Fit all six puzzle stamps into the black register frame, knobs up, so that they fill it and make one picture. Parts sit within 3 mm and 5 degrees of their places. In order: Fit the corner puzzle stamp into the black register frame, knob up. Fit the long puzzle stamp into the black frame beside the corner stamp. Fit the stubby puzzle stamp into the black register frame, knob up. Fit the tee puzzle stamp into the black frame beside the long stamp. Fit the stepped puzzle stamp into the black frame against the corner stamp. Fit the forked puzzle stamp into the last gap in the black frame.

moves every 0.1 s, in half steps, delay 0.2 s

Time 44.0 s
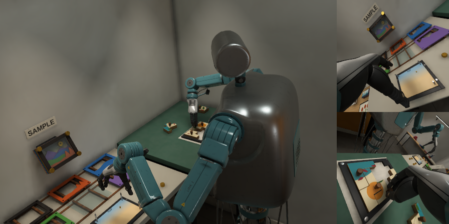C526 R517722654502600500477500403007t515535624i524558625m506557625e578656649 L433696491500600500590500457096t515512623i521394624m504394625e487683425

R500502500t501501500i500499500
Rt500499500i500501500m500501500
Ri500501500
Rt500498500i500502500m500502500
R499498501t500497500i500502500m500503500
R500476500t500495500i500505500m500505500
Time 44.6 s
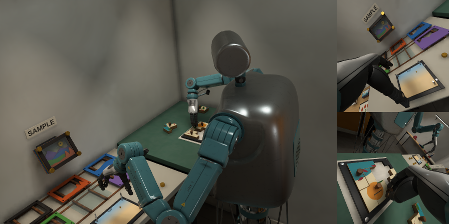C526 R517722654502600500477500403009t515534624i524559626m506558625e578656649 L433696491500600500590500457096t515512623i521394624m504394625e487683425

R500454500t500495500i500505500m500506500
R502452507500510500500
R502462515500524500500
R506480529500544500500
R508494542499564501500
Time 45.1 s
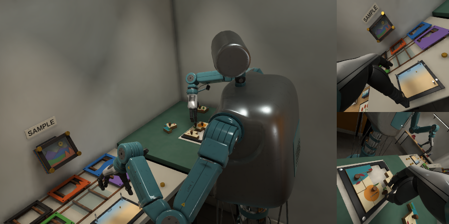C526 R517713656502600500469500405021t515529624i524565626m506565625e582653650 L433696491500600500590500457096t515512623i521394624m504394625e487683425

R511498550499578501500
R513500555500584500500
R513500557501588501500
R512500559501588501500
R510500558501588501500
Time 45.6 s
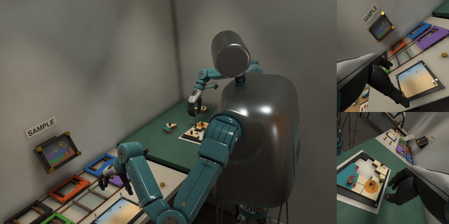C526 R520712669501600499415500447021t515529624i524565626m506565625e596647649 L433696491500600500590500457096t515512623i521394624m504394625e487683425

R511500556500588500500
R513500555500586500500
R510500555501584501500
R510500552501584501500
R510500552500582500500
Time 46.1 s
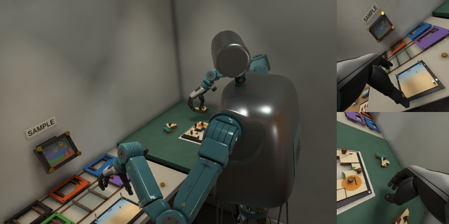C526 R523713684500600499403500523021t515529624i524565626m506565625e605641648 L433696491500600500590500457096t515512623i521394624m504394625e487683425

R511500553500584500500
R509500556500586500500
R510498558503588500500
R510500558501590499500e457524509
R511504556501588499500e445526510
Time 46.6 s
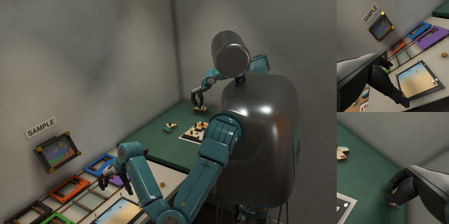C526 R526712698500600499446501584021t515529624i524565626m506565625e603643648 L433696491500600500590500457096t515512623i521394624m504394625e487683425

R510510552501580499500e438530509
R508516539501562499500
R504518525500542500500
R503512511500522500500
R502506504
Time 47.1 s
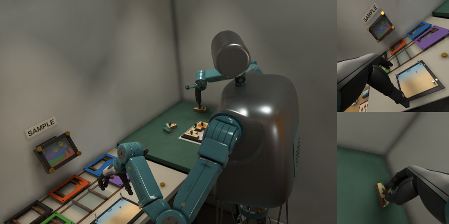C526 R528715710499600500506500600021t515529624i524565626m506565625e589650650 L433696491500600500590500457096t515512623i521394624m504394625e487683425

hold
hold
R500510500
R501520499
R501528499
